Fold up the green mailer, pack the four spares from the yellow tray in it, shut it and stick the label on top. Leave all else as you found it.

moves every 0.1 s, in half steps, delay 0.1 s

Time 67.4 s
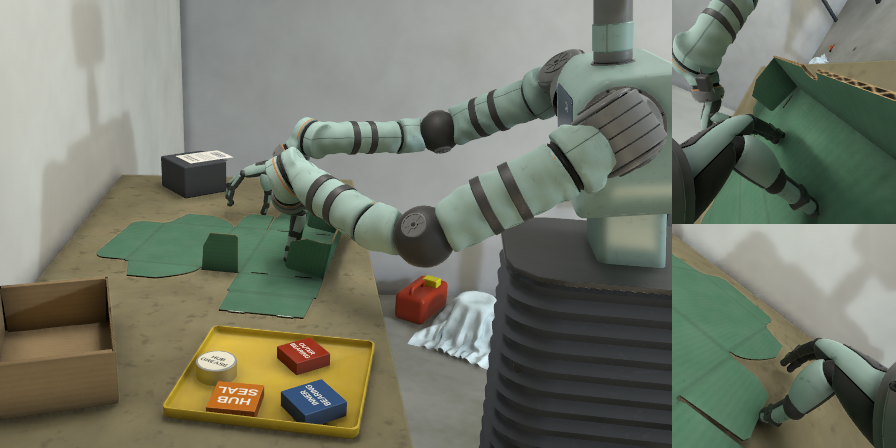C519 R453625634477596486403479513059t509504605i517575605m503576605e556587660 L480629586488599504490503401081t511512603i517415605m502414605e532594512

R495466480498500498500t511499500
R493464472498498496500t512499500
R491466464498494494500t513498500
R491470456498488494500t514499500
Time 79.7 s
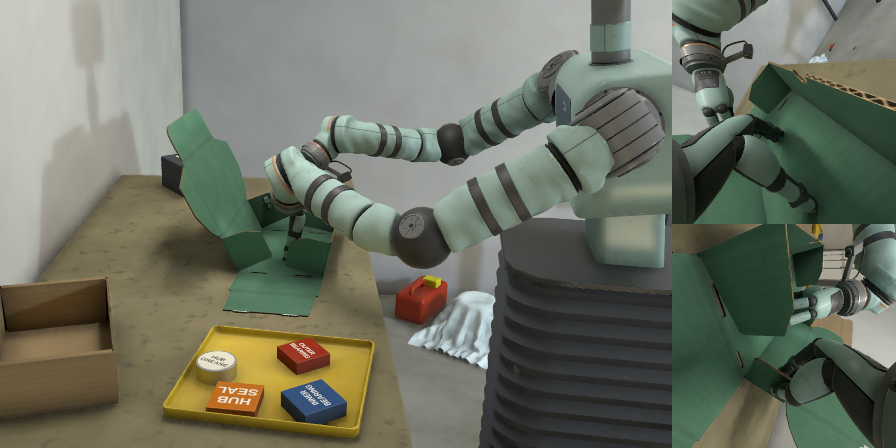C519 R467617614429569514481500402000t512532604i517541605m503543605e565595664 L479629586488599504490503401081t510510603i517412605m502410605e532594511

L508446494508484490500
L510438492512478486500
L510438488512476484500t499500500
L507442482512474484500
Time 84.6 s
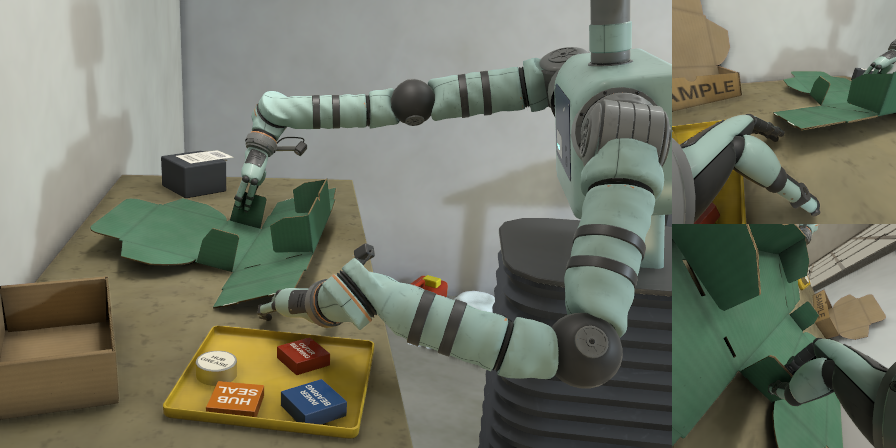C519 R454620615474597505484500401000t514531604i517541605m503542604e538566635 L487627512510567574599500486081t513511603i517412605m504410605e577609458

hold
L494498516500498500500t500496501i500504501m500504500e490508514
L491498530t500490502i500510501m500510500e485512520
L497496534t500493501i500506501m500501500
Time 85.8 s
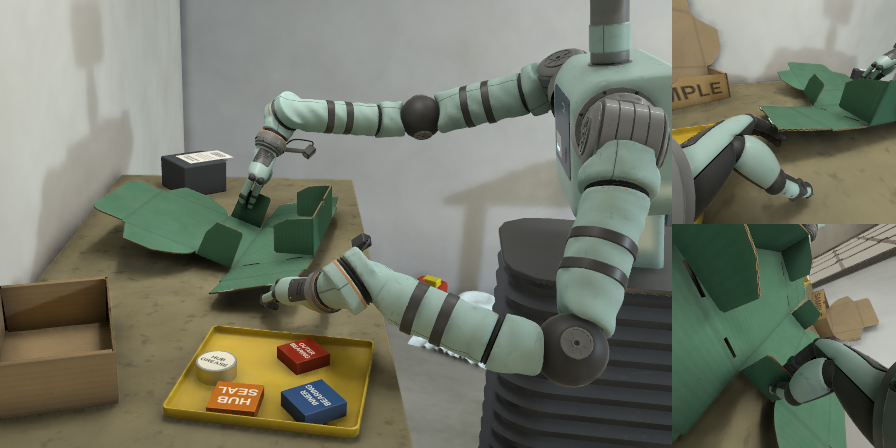C519 R456618616462592507482500402000t515531604i518541605m503542604e546578650 L486627521510567574599500487058t513494605i517425606m504423605e574611462

R524500497505500530500t505526488i497482491m501494497 Li501489498m500495500
R524504497505500530500 Li501484498
R524508497505500530500 Li501490499
R526512499505500530500
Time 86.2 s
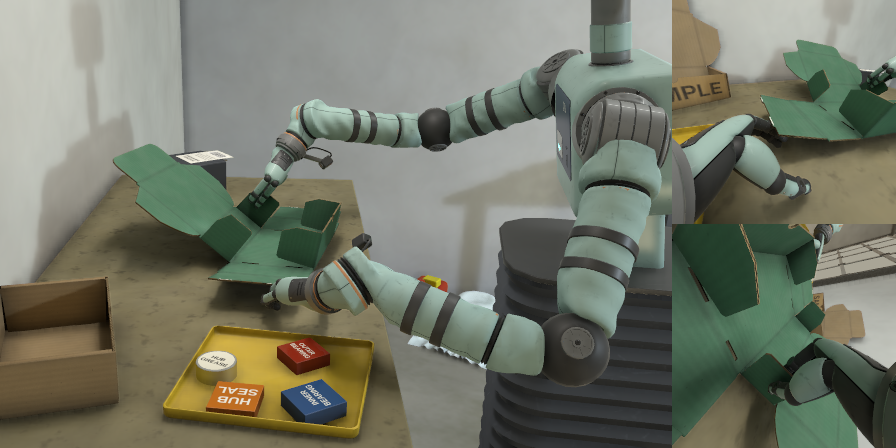C519 R461617615443581511482500402000t514531604i518541605m503541604e555587660 L486627521510567574599500487061t513496605i518423605m504423605e574611462

R526516499505500530500 Lt500501500i500498500
R526518497503498518500 Li500501500
R526518497500498500500 Li500502500
R524520499498500486500 Li500503500
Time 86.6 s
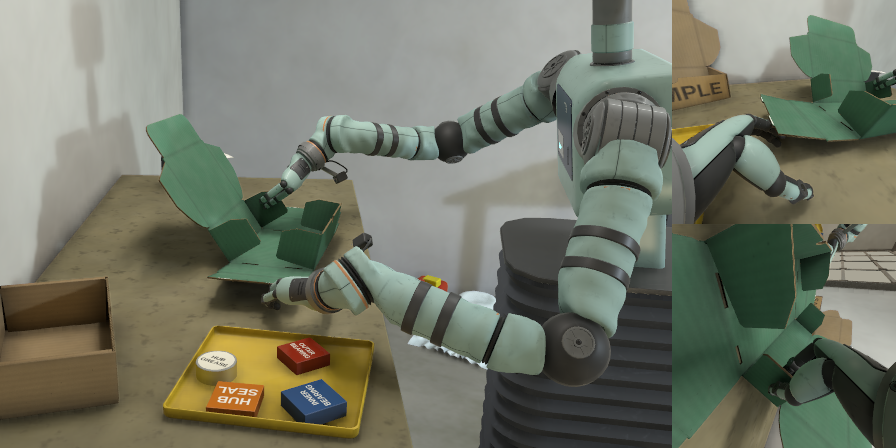C519 R466617614428568513482500402000t513531604i518540605m504541603e565594665 L487627521510567574599500487066t513499604i518418605m504423605e574611462

R524520499497500480500m500497498
R522522497497500480500 Li500502500
R520522499495500480500 Li500502501
R518518499496500484500 Li500502501
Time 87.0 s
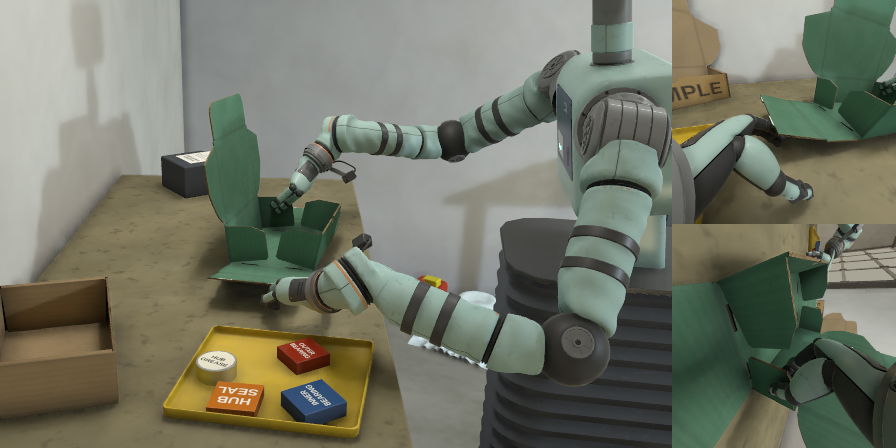C519 R471620614435575512482500402000t513531604i518540605m503541602e565593666 L486627521510567574599500487065t513499604i518421605m504423605e574611462

R516516500498500490500
R514516500500500492500
Li500501500
Rt504526487i498484491m501495498
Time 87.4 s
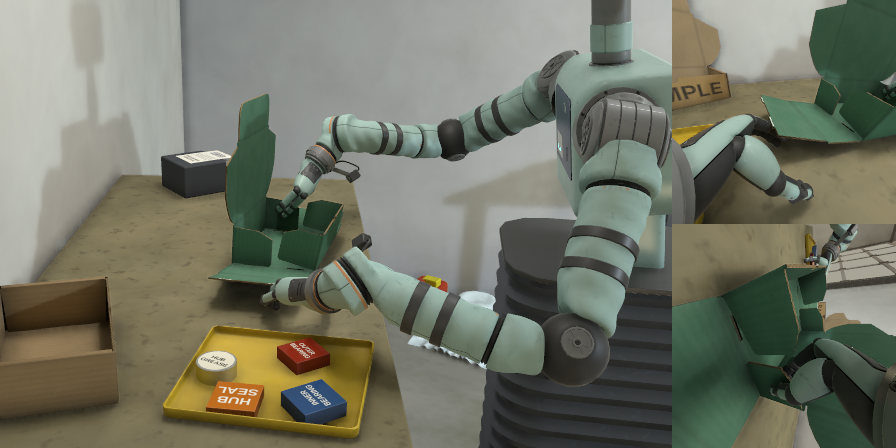C519 R474622613441580511482500402000t512531604i518540605m503541602e565593667 L486627521510567574599500487064t513499604i518423606m504423605e574611462

L500498502
hold
hold
R504512502500500498500 L494488500500502500500
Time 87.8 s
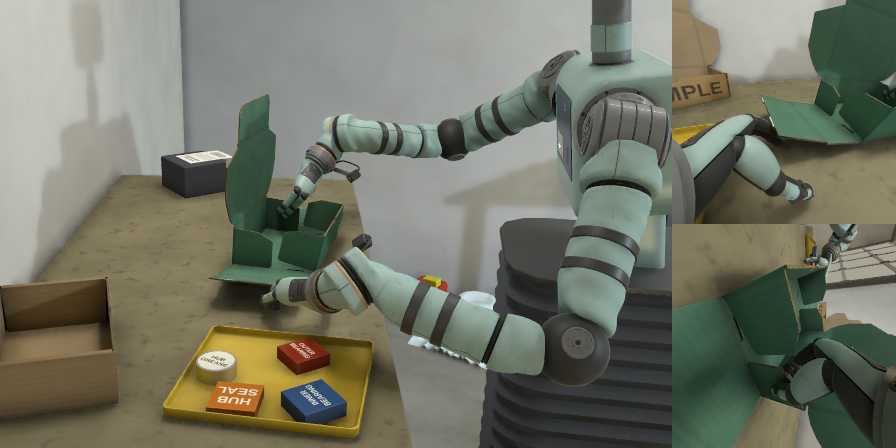C519 R474622613441580511482500402000t511532604i517541605m504542603e565593667 L486627521510567574599500487064t513499604i518423606m504423605e574611462

L490476500498506500500i500499500
L494456512
L503436524496504500500
L509430534488508502500
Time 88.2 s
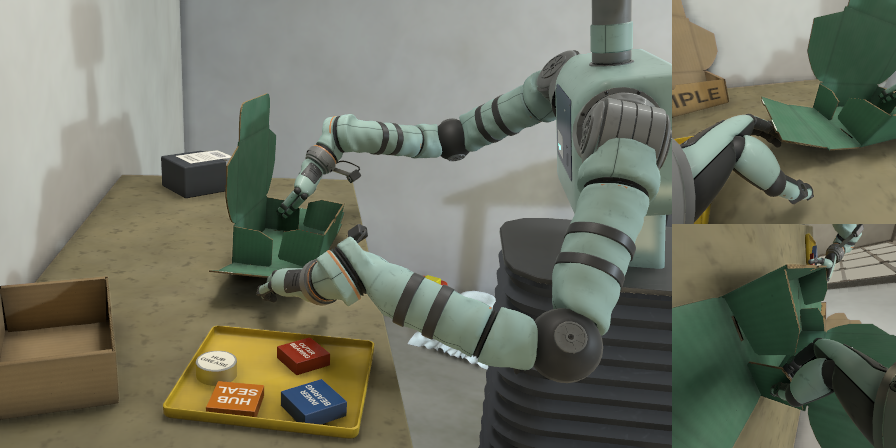C519 R474622613441580511482500402000t511532604i517541605m504542603e565593667 L485622521512567573599500484064t513499604i518423606m504423605e571609460

L509434538482514505500e454466491
L509450534482516509500e462476501
L509468528486516514500
L509476526490514516500
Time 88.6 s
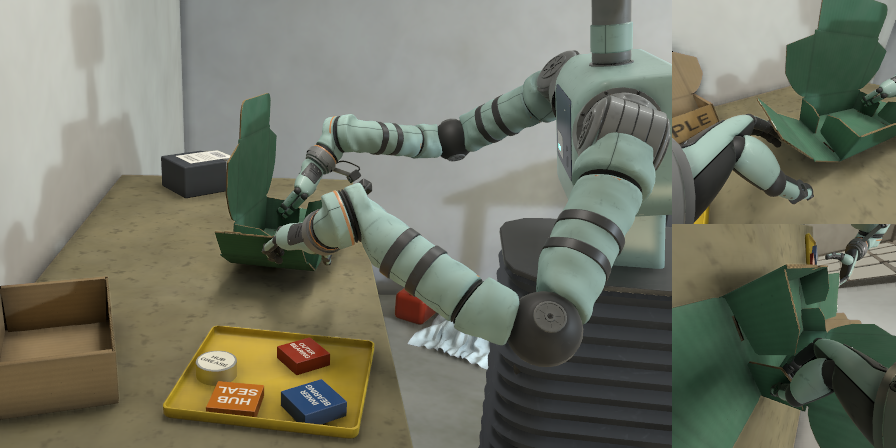C519 R474622614441580511482500402000t511531604i517541605m504541603e565593667 L487609528515575564597501476064t513499604i517422605m504423605e563602458

L509476528490512516500
R502512500 L513476540487506520500
L517476552485500528500
R502508500 L520480557485498530500i501501499
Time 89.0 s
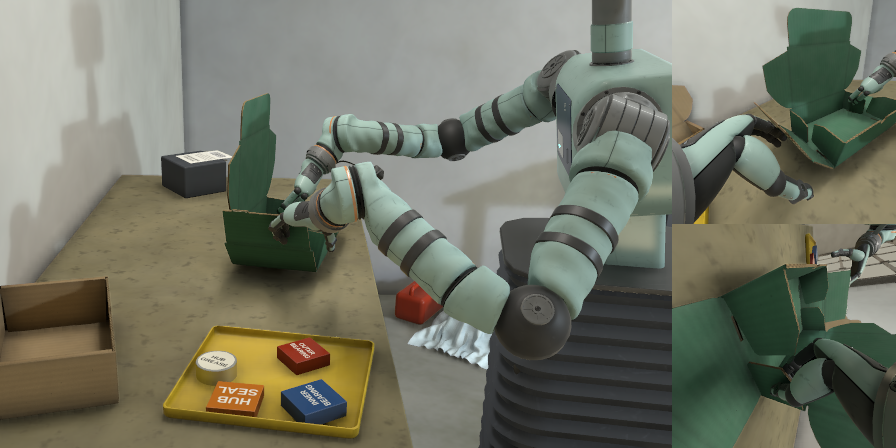C519 R474622613441580511482500402000t511531604i517541605m504541603e565593667 L489605534509582556594512468064t513499604i517422605m504423605e560601460

R502502500 L518486558485496530500
L518492554485494530500
L517496550487492530500
L517502546489492530500i501499501
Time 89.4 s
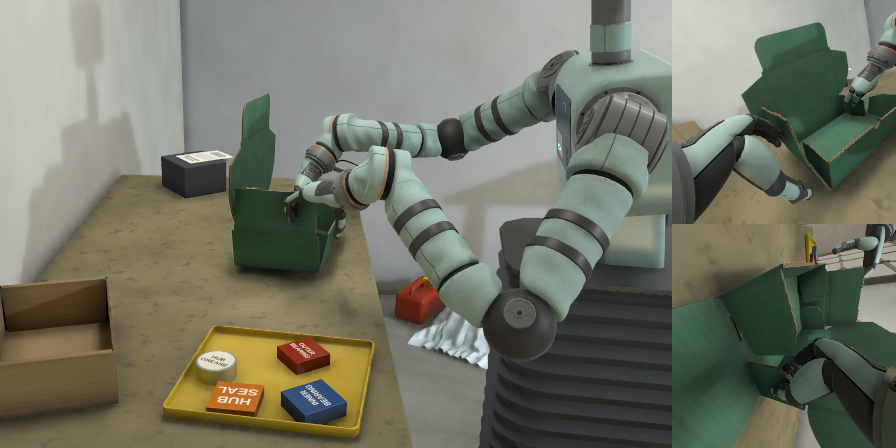C519 R474621613441580511482500402000t511531604i517541605m504542603e565593667 L492602546487588545590530469064t513499604i517424604m504423605e558606467

L515506540489494528500
L511508532493494526500
L507512526497494526500
L505514522499494528500i502498500
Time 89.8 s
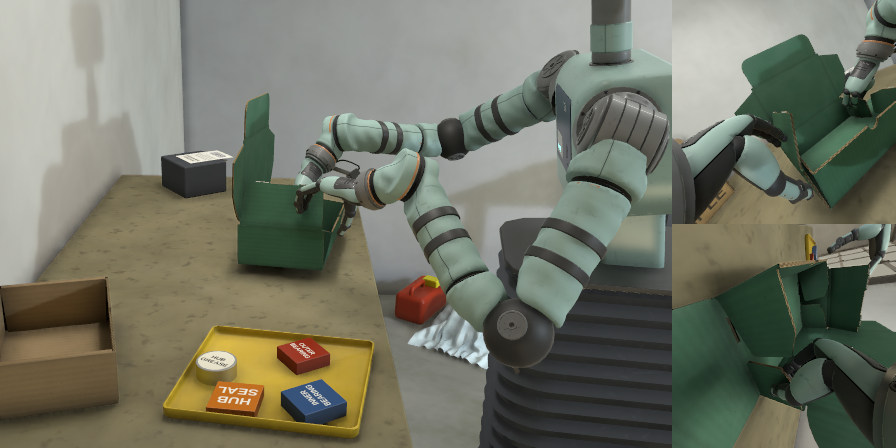C519 R474621613441580511482500402000t511532604i518541605m504542603e565593667 L494604555463585537583549471063t513499604i517424605m504423605e563615477

L505516520497494526500
L501516524492492516500
Rt504525488 L495516530488492508500i502498500
L485516530488492504500
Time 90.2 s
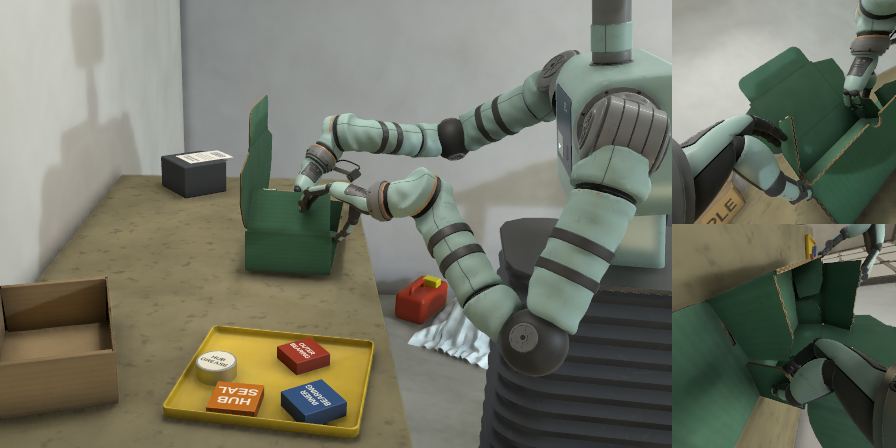C519 R474621613441580511482500402000t511532604i518541605m504542603e565593667 L494606559448579532576560474065t512500604i518423605m504423605e568620482

R502504500 L475516527492494502500t502497501
L477518523494496502500i501500500
L486516516492496500500t503495501
L490512510492496492500t502494501i500502500m500501500
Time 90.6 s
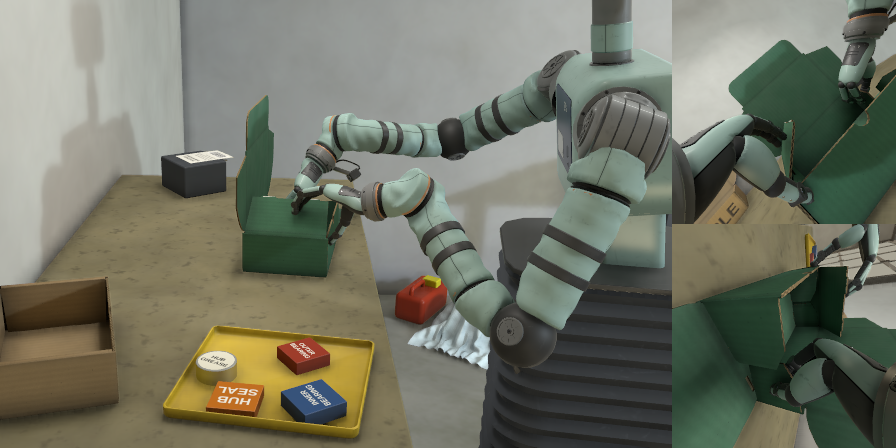C519 R474621614441580511482500402000t512532604i518542605m504541603e565592667 L490609564444579524575561474068t511502604i518421605m504423605e566621490

L492508508491498482500t501491501i499505501m500503500
L492508508489500478500
L492508508489500478500
L492506504491500476500t502493500i500503500
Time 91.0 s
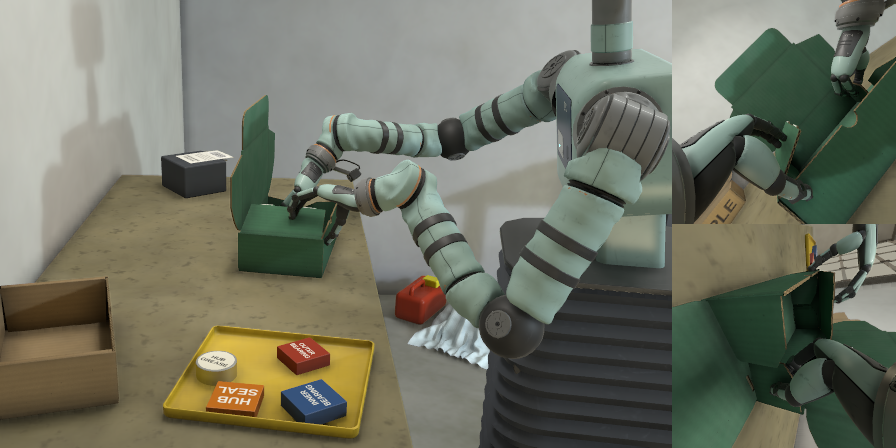C519 R474621614441580511482500402000t512532604i518542605m504541603e565592667 L489611566452586518581551471062t511499605i517423606m504425605e563621496

L492506504491500476500
Rt502525488i498482491 L492508504491500476500i500502500m500501500
L494508504491500474500t501494500i500502500m500502500e469484521
L498502500489504474500t501496500e458476507
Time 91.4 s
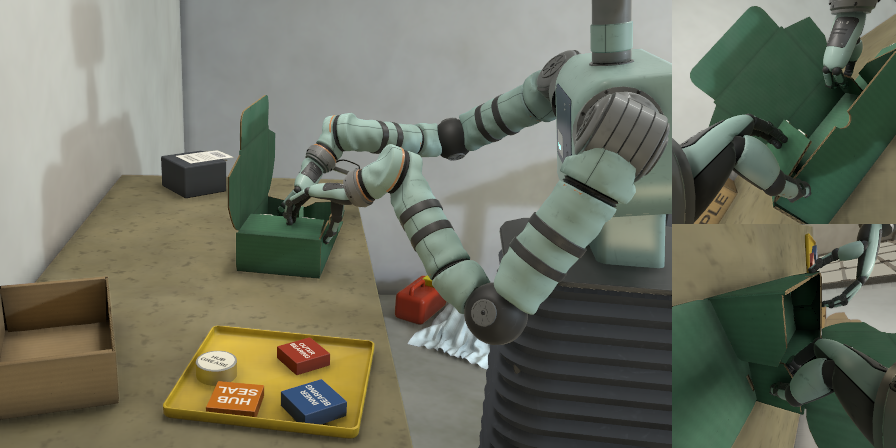C519 R474621614441580511482500402000t512532604i518542605m504541603e565592667 L488613567467594512588535469058t512496605i517426606m504426605e559619503

L502498494489510472500t501498500i501500499m500501500
L506496492489514472500m500502500
L506494494489516474500t500502500i500497500m500499500e468476509
L502496494489516478500t500505500i500496500m500499500
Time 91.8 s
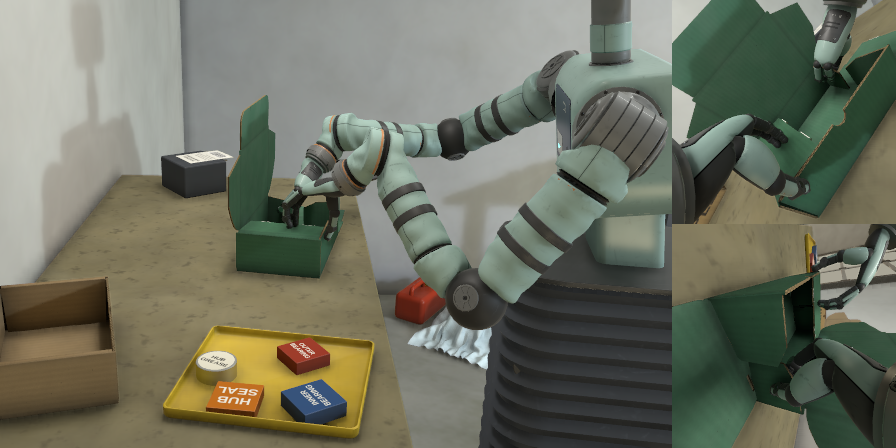C519 R474621614441580511482500402000t512532604i518542605m504541603e565593667 L489612567488599505591513460056t512494605i518427605m503424605e550614506

L498496492491516482500e468474491
L498496492494516484500i500498500e470476489
L496496492494516486500m501500501
L496496494494516488500
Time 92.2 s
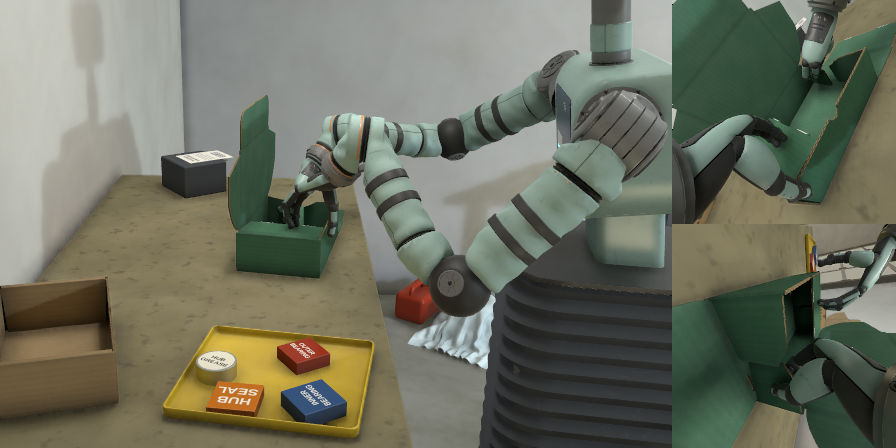C519 R474621614441580511482500402000t512532604i518542605m504541603e565593667 L489611566499600500586501450063t512498605i518423605m503422605e545610505

L496496494494516488500
L496498494494516488500
L496498494494516490500
L496498494494516492500
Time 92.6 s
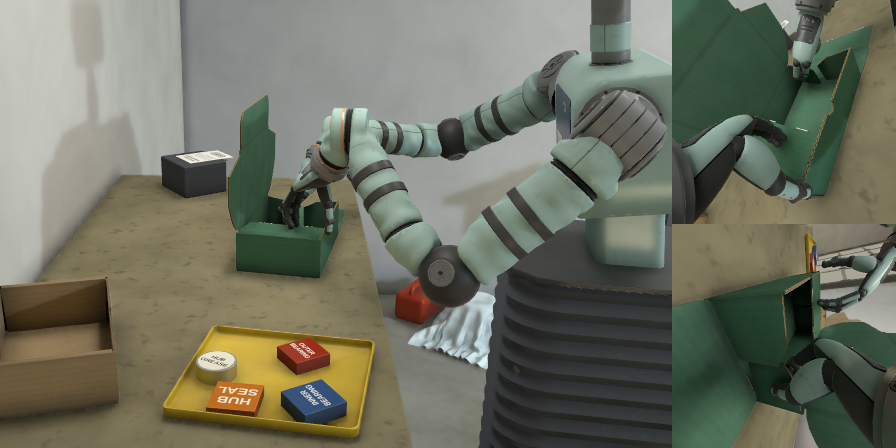C519 R474621614441580511482500402000t512532604i518542605m504541603e565593667 L489610565507600495579491440063t512499605i518422605m503423605e541606506

L496498494494518492500m500499501
L496500494496518492500
L496498494496518494500
L494500492498526496500
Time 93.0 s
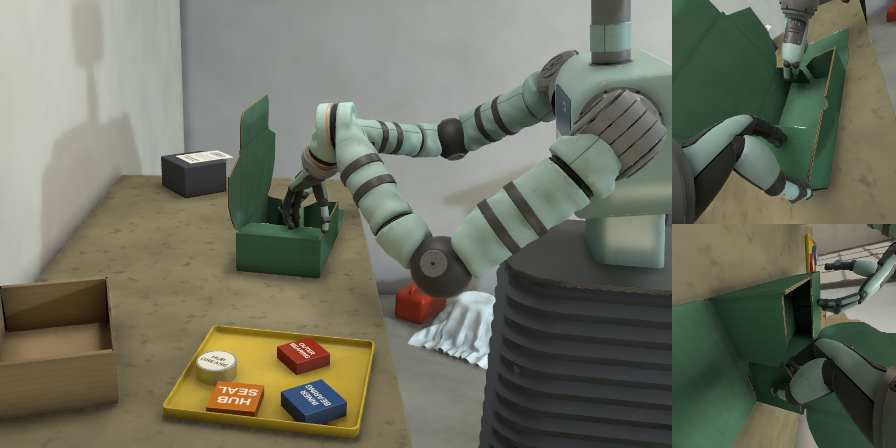C519 R474621614441580511482500402000t512532604i518542605m504541603e565593667 L488610564511599489569484429063t512499605i518422605m504424606e538602505

L492500492500534498500
Rt501525489 L492500490500536500500m500497500
L492500490500536500500
L490502492502536500500m500496500
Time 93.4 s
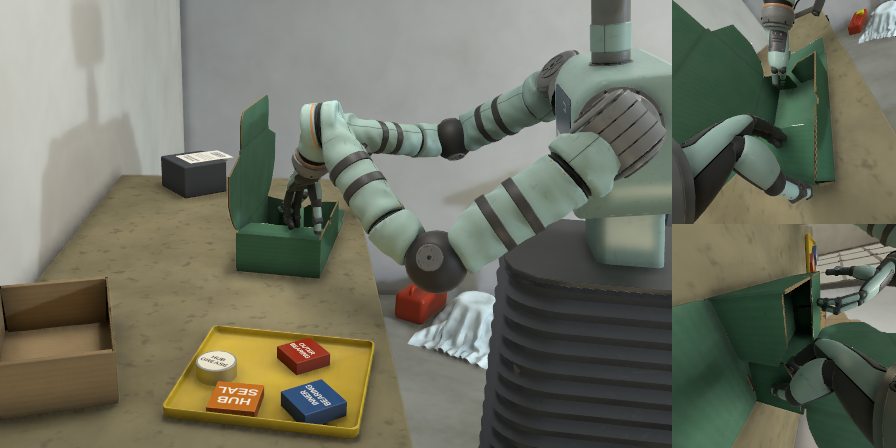C519 R474621614441580511482500402000t512532604i518542605m504541603e565593667 L486610563509599486552483416063t512499605i518422605m504424606e536601504

L490502492504534500500e496496506
L492502492504528502500
L496502494506522502500m500497500
L496502494508520500500
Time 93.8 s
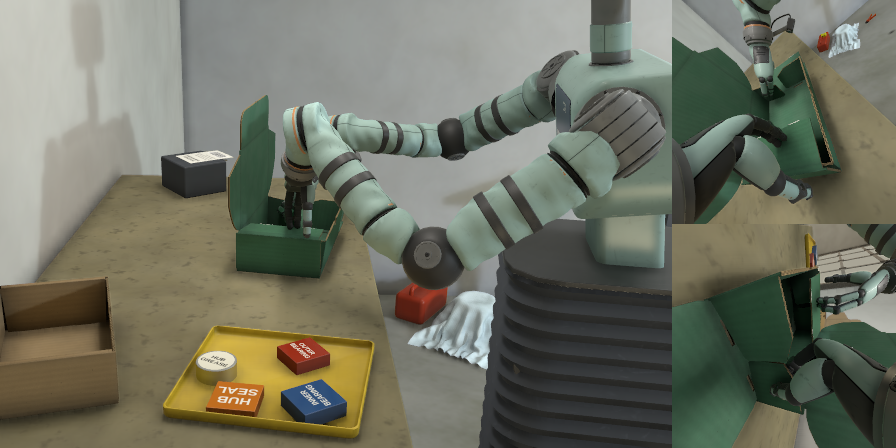C519 R474621614441580511481500402000t511532604i518542605m504541603e565593667 L484610561504599486530485406063t512499605i518422605m504423605e535599505

L494502494506518500500
L494502496508518502500
L496502496508518502500m499498500
L496504496508518500500
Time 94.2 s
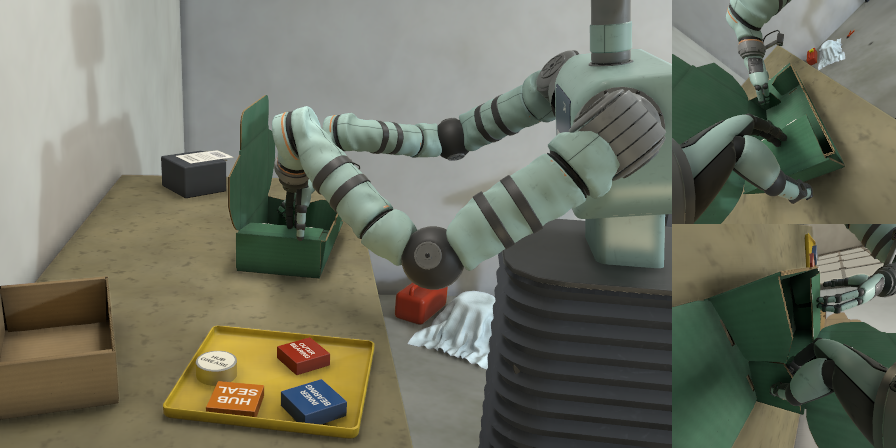C519 R474621614441580511481500402000t511532604i518542605m504541603e565593667 L483611561502600491516491402064t512499605i518422605m504422605e535599505

L494504496510518500500
L488504496512522500500
L484504496512526500500
L480504499512526500500m500500501
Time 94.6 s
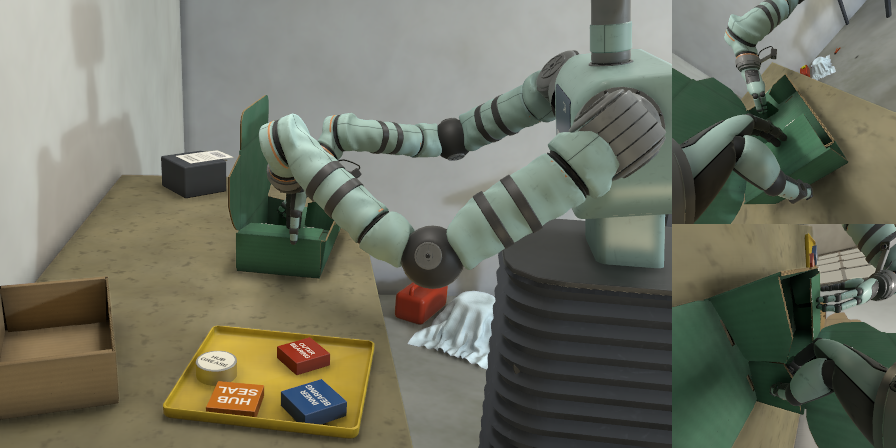C519 R474621614441580511481500402000t511532604i518542605m504541603e565593667 L481612561501600499501499400064t512499605i518422605m503421605e535599505

L482506501512524500500
L490510504504514500500m500501501
L498512508496504502500m500501500
L502508506494500502500m500501500
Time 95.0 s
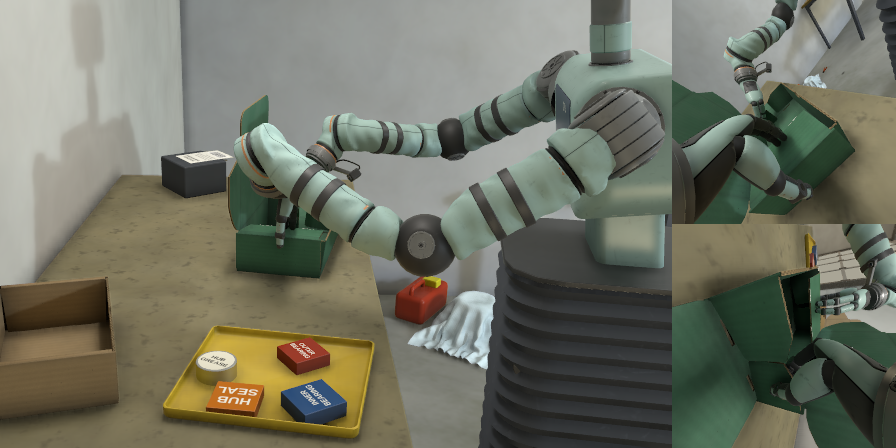C519 R474621614441580511481500402000t511532604i518542605m504541603e565593667 L478613561501600506484506401065t512499605i518422605m503421606e532595508

Lm500501500
Lm500501500
hold
Rt501528485i498479488m500494496 L502500500t500498500i500502500m500503500
Rt503532482i497476486m500492496 L508504514496498500500t500495500i500505500m500505500e504504516
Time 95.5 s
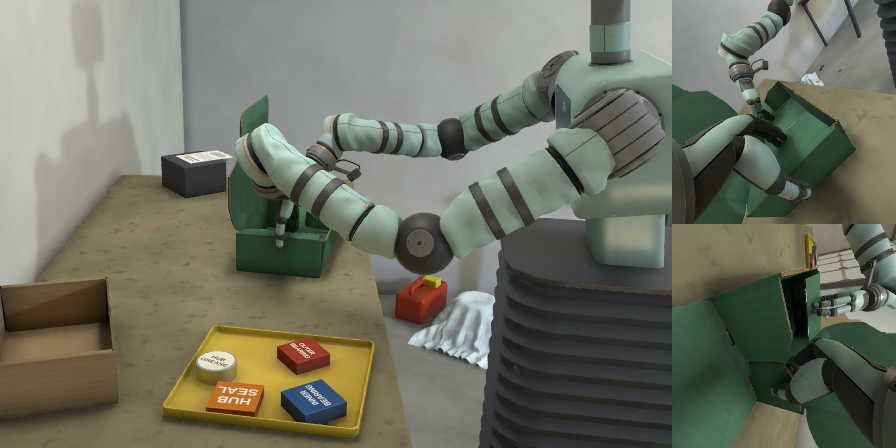C519 R474621614441580511482500402000t511532604i518542605m504541603e565593667 L478614562500600504484504401064t512499605i518422605m503422605e532595508

Rt503533481 L515506526492496500500m500505500e507506522
Ri497476485 L512510516t500496500i500505500m500505500
Rm500492495 L506512500498498500500t501500500i500505500m500505500
L502516494t501499500i500505500m500505500
